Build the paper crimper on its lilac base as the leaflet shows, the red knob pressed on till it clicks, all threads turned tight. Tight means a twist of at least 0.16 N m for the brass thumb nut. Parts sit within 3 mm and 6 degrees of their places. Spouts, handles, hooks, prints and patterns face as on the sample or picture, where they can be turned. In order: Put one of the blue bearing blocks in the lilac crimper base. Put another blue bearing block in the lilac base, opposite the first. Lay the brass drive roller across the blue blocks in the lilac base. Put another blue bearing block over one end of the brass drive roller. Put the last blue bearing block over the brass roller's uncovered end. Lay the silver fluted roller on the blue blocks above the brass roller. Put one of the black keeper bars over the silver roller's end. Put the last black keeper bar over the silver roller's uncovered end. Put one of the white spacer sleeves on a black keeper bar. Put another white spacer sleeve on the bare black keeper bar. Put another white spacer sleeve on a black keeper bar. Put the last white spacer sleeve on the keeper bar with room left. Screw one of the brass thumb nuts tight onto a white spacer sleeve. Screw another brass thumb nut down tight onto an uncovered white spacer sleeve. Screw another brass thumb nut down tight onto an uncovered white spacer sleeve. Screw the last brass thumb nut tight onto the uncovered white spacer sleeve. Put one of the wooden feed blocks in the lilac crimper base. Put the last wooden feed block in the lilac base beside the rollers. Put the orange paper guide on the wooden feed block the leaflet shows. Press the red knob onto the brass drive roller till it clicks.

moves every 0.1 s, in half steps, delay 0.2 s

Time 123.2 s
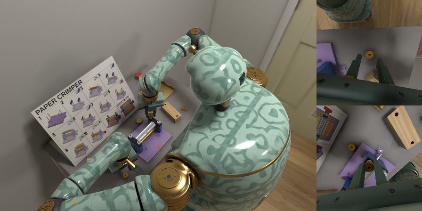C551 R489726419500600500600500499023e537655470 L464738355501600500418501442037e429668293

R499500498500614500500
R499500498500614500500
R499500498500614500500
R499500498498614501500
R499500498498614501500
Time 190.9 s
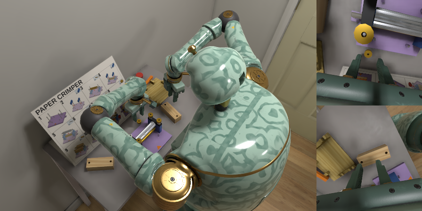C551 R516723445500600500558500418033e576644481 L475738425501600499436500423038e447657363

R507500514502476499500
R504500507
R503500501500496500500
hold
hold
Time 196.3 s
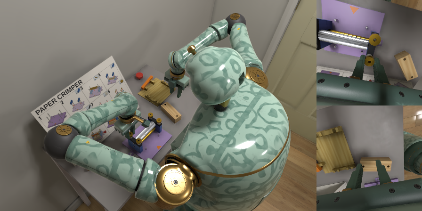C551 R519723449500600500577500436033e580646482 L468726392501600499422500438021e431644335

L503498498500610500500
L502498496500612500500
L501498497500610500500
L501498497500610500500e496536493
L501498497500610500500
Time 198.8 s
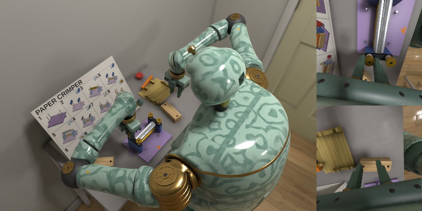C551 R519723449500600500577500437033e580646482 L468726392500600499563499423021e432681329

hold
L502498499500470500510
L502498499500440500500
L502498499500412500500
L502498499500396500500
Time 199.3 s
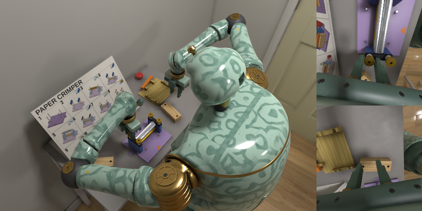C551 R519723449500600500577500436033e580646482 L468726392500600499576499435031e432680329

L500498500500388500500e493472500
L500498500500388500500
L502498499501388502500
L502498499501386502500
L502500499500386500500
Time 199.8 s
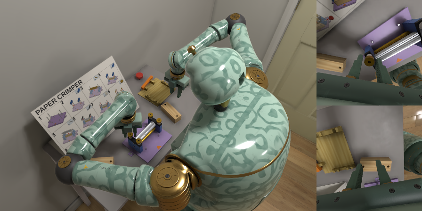C551 R519723449500600500577500437033e580646482 L468726392501600499596500526031e430672330

L500500500500386500500
L500498500500386500500
L500498500500386500500
L502498499500386500500e499476503
L502498499500388500500
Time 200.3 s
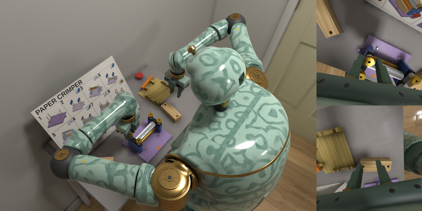C551 R519723449500600500577500437033e580646482 L468726392501600499527500596031e429663330

L502498499500388500500
L500500500498386501500
L500500500498386501500
L499498498500386500500
L501498497500386500500
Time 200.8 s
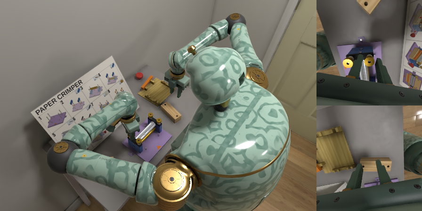C551 R519723449500600500577500436033e580646482 L468726392501600499432501573031e429656332

L502498499500388500500
L501498502500388500500
L500498500500386500500
L499500498500386500500
L502500499500388500500
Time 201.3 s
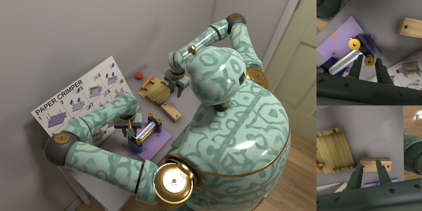C551 R519723449500600500577500437033e580646482 L468726391501600499402501479031e431648334

L502498499500386500500
L502498499500386500500e510474510
L500498500500386500500
L500500500500390500500
L500498500500404500500
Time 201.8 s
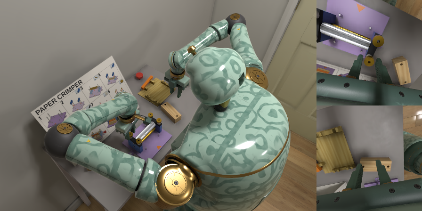C551 R519723449500600500577500436033e580647482 L468726391501600499467500406031e433640336

L502498499500430500478
L502498499500484500500
L500498500500540500500
L500498500500582500500
L500498500500604500500
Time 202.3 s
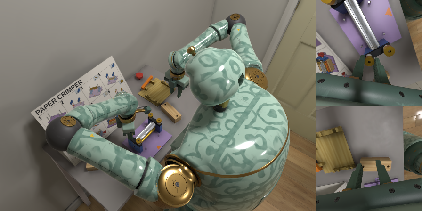C551 R519723449500600500577500437033e580647482 L468726391501600499503499400022e434636337

L500498500500614500500
L499498498500614500500
L499498498500614500500
L498500497500612500500
L498500497500614500500
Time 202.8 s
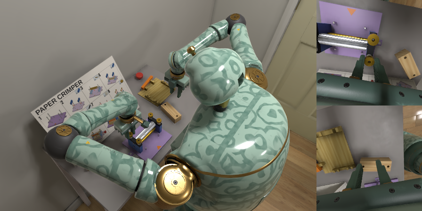C551 R519723449500600500577500436033e580647482 L468726391501600499418500443022e431645335

L496500498500614500500
L496500498500614500500
L495500496500614500500
L493500497500614500500
L493500497500614500500
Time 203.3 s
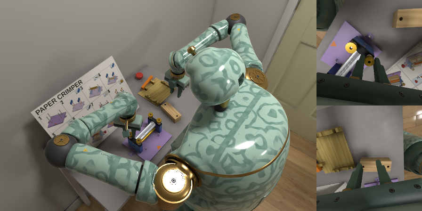C551 R519723449500600500577500436033e580647482 L468726391501600499405501531022e430651333

L494502499500612500500
L496502498500612500500e499536491
L495502496500612500500
L495502496500614500500
L497502495500614500500
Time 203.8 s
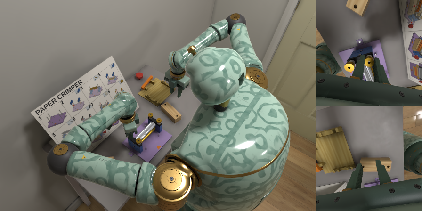C551 R519723450500600500577500436033e580646482 L468726391501600499487501599021e429661330

L497502495500614500500
L497502495500614500500
L495502496500614500500
L495500496500614500500
L494500494500612500500e506536494
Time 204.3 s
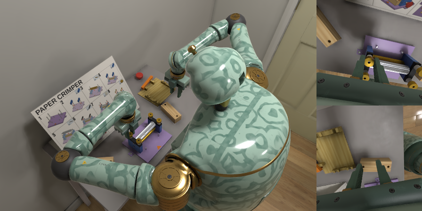C551 R519723450500600500577500436033e580646482 L468726392501600499572500570021e429667330

L494500494500614500500
L496500493500614500500
L497500495500614500500
L497500495500610500500
L497500495500596500500
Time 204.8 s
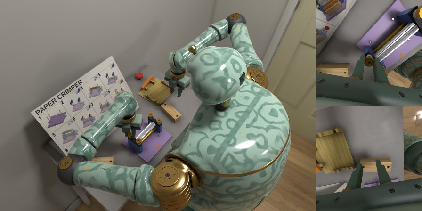C551 R519723450500600500577500436033e580646482 L468726392501600499594499465021e431677329

L497500495500576500500
L497500495500544500500
hold
hold
hold
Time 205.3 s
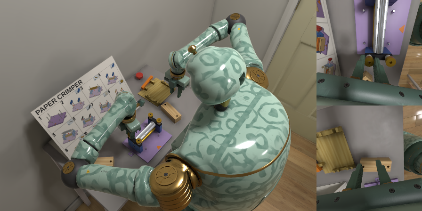C551 R519723450500600500577500437033e580646482 L468726392501600500561499421021e432681329

R497502495500516500500 L497500495498472501510
R496506491500534500500 L498500497498440501500
R495512486500552500500 L501500497498412501500e494478502
R495516486500562500500 L503498501501396502500
R494516485500568500500 L503498501501388502500
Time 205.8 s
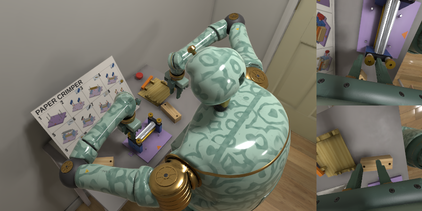C551 R518725448500600500562500421033e578646482 L468726391501600499585499448031e431678329

R494516485500572500500 L502498499500386500500
R493518483500574500500 L502500499500386500500
R493518483500574500525 L500498500500386500500
R494518485500572500500 L500498500500386500500
R493516483498572501500 L500498500500386500500
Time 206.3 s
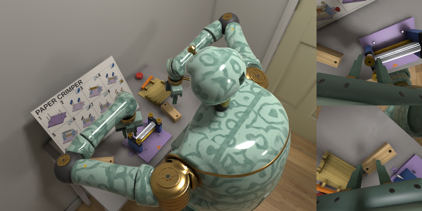C551 R517729444500600500508500400033e573645481 L468726391501600499593500536031e430672330

R493516483500572500500 L502500499501388502500e498476504
R493516483500572500500e468492492 L502500499501386502500
R494516485501570502500 L502500499500386500500
R495514486501566502500e484510498 L500496500500388500500
R497512488500552500500e492524503 L502498499500386500500
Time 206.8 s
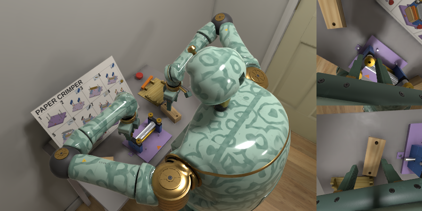C551 R514734440500600500441500419058e564644480 L468726391501600500507500600031e429662331

R497508492498536501500 L500498500500386500500
R499504496498518501500 L500500500500386500500
L502498499500388500500
L502498499500388500500
L502498499500386500500
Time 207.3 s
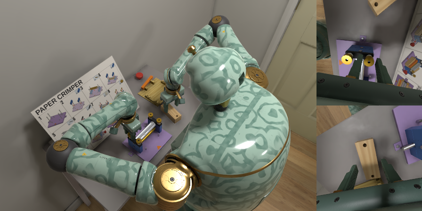C551 R514736438500600500421500439058e563648480 L468726391500600500418501558031e429654332

L500500500500386500500
L500498500500386500500
L500498500500386500500
L502498499500386500500
L502500499500388500500
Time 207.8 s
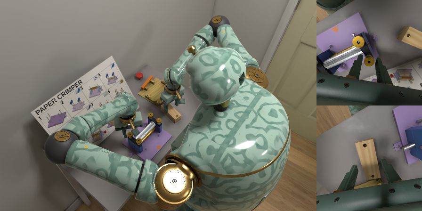C551 R514736438500600500421500439058e563648480 L468726391500600499409500460031e431646334

L502498499500388500500
L500498500500386500500
L500498500500388500500e508474504
L500500500501404502500
L502500499501430502478
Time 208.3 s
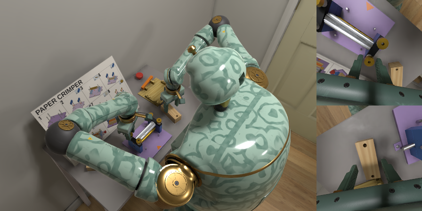C551 R514736438500600500421500439058e563648480 L468726391501600499477499403031e433639336

L502498499500484500500
L500496500500540500500
L500496500500584500500
L500496500500604500500
L500496500500612500500
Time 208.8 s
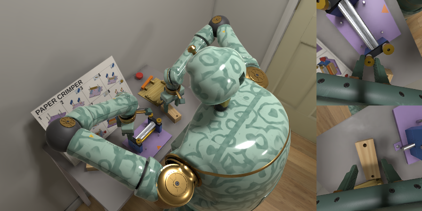C551 R514736438500600500421500439058e563648480 L468726391500600499495499400022e434637337

L499498498500614500500
L499498498499614498500
L499498498499614498500
L498498497500614500500
L496500498500614500500
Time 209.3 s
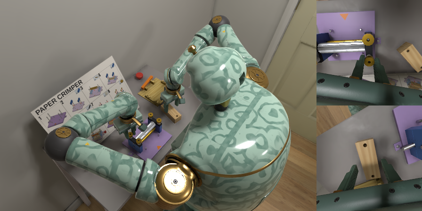C551 R514736438500600500421500439058e563648480 L468726391501600499408500461022e431646334

L496500498500614500500
L495500496500614500500
L493500497500614500500
L493500497500614500500
L493500497500612500500e496536491
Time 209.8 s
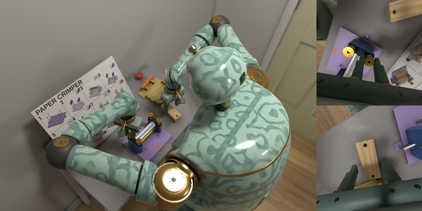C551 R514736438500600500421500439058e563648480 L468726391501600499419501559022e429654332

L495500496500612500500
L496500498500614500500
L498502497500614500500
L498502497500614500500
L497502495500614500500
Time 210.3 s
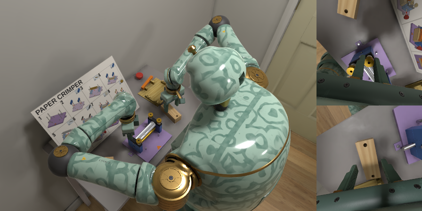C551 R514736438500600500421500439058e563648480 L467726392501600499508501600021e429663330

L497500495500614500500
L497500495500612500500
L496500493500614500500
L496498493500614500500e506534494
L496498493500614500500
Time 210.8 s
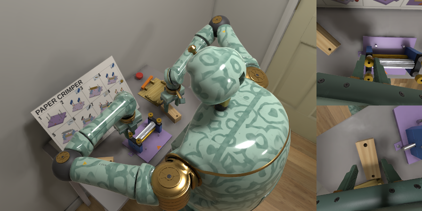C551 R514736438500600500421500439058e563648480 L468726392501600499584499554021e429668330

L496498493500614500500
L496498493500614500500
L496498493500612500500
L496500493499598503500
L497500495499578503500
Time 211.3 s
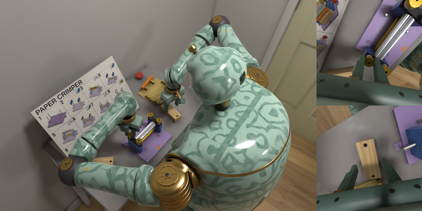C551 R514736438500600500421500439058e563648480 L468726392502600500586498449021e431678329

L498500497498546501500
hold
L501500497500506500500
hold
L502500499
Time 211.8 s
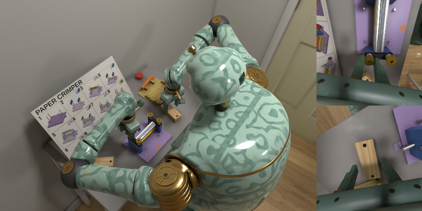C551 R514736438500600500421500439058e563648480 L468726391501600499562499421023e432681329

R500502500 L502500499500496500510
R500514500 L503500501500472500509
R500526500 L503498501498444501500e496488505
R502530499502502499500 L503498501498416501500
R502526499502502499474 L502498499500398500500
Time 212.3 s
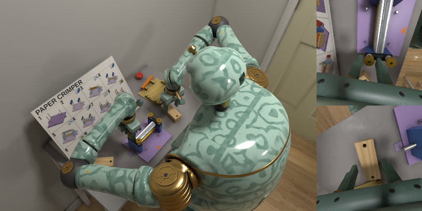C551 R514739438500600500421500439058e562650480 L468726391501600499576499435032e432679329

R502514499500500500500 L500498500501390502500
R502506499 L500498500501388502500
L500500500500388500500
L500500500500388500500
L500498500500388500500
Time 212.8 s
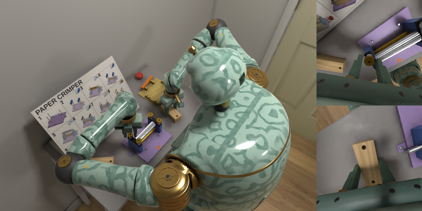C551 R514742438500600500421501439043e561651480 L468726391501600499597500525032e430671330

L501498502501388502500e498476504
L500498500501388502500
L502500499500388500500
L500498500500388500500
L501498502500388500500
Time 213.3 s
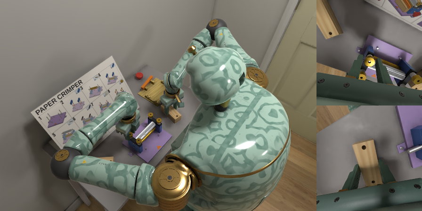C551 R514742438500600500421500439043e561651480 L468726391501600500529500596032e429664330

L501498502500388500500
L500498500500388500500
L500498500500388500500
L500500500500388500500
L500500500500388500500
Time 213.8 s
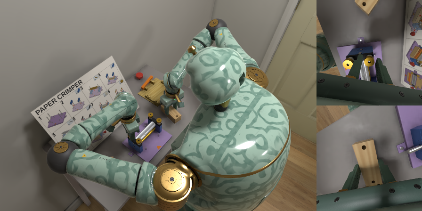C551 R514742438500600500421500439043e561651480 L468726391501600500435501576032e429656332

L500498500500388500500
L502498499500388500500
L502498499500388500500
L500500500500388500500
L500500500500388500500
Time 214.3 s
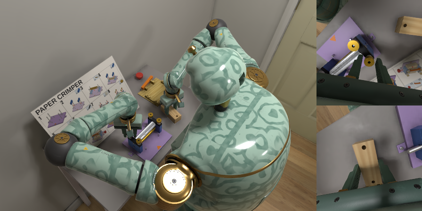C551 R514742438500600500421500439043e561651480 L468726391500600499401500484032e431648334

L501498502500390500500
L501498502500390500500
L500498500500388500500e507478507
L500500500500390500500
L500500500502404499500
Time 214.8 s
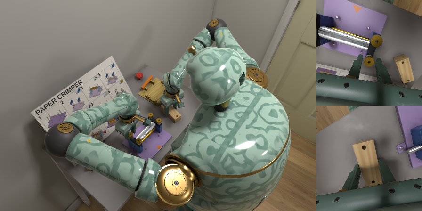C551 R514742438500600500421500439043e561651480 L468726391500600499451499413032e433641336

L500498500500430500478
L502498499500484500500
L501498502500538500500
L500498500500578500500
L500498500500598500500
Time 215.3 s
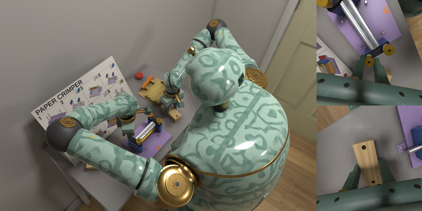C551 R514742438500600500421500439043e561652480 L468726391501600499497499400023e434637337

L500498500500608500500
L499500498500608500500
L499502498500608500500
L498502497500608500500
L498502497500608500500
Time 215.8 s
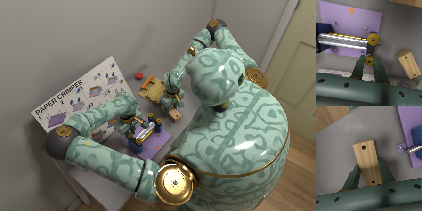C551 R514742438500600500421500439043e561652480 L468726391501600500418500442024e431645334

L498502497498608501500
L496502498498608501500
L494502499500608500500
L494502499500608500500
L494502499501608502500
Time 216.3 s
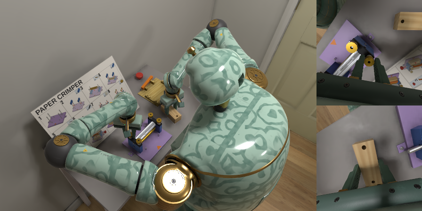C551 R514742438500600500421500439043e561652480 L468726391501600499403501525024e430651333

L496502501501608502500
L497502499500608500500
L497502499498608501500
L500502500500608500500
L503504498500608500500
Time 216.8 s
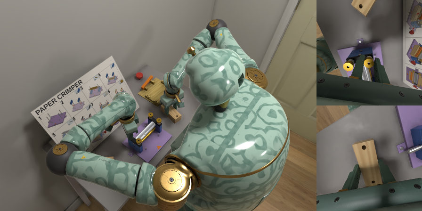C551 R514742438500600500421500439043e561652480 L467726391501600499475501597022e429660330

L505504497499610498500
L511502495497612499500
L513502491496610498500
L516502484495610496500e507534496
L515502480495608496500e507534493
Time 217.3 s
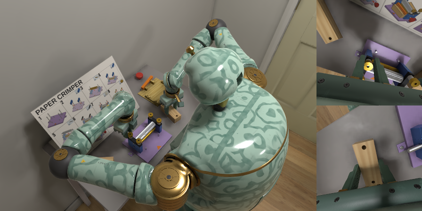C551 R514742439500600500420500439043e561652480 L465726394499600501564500577021e429666330

L514500474493596497500e506526494
L513500469492576498500
R502496492 L500496490502494499500 B500500500
hold
L500496490498516501500
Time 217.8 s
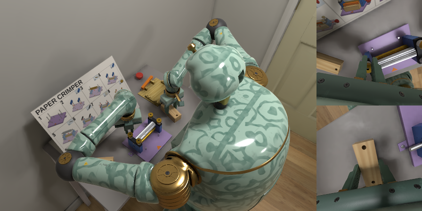C551 R514742439500600500420500439043e561651480 L467726396500600505596499528011e430673330

R500498500
hold
L499498488496500501527
L499498488
hold
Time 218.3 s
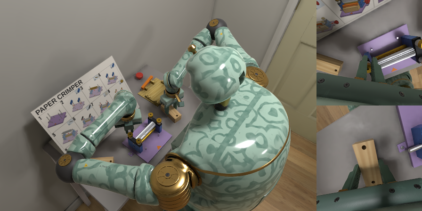C551 R514742439500600500420500439043e561651480 L467725397499600506598499521012e430673331

hold
hold
L502500499500494500500
L502500496500488500500
L501500494499484498500
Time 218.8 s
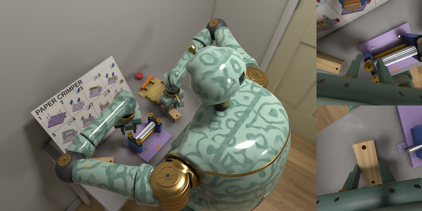C551 R514742438500600500420500439043e561651480 L467725395499600504597500522038e430672330

L501500494497482499500
L501500494498482501500
L502500496500482500500
L502500496499482498500
L501498494499482498500
